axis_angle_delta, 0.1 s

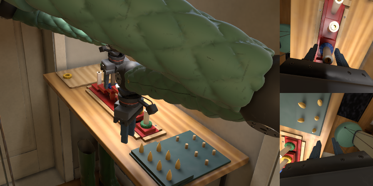R 453 -292 106, -1 0 -100, -97 -23 1, 35. L 706 9 95, 5 17 -98, 95 -30 0, 56. Base. Camera -169 -800 684, 71 53 -47, 62 -78 5

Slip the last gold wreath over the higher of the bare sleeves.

right position: 0.0 0.0 0.0
left position: 0.0 0.0 0.4
base: 0.0 0.0 0.0
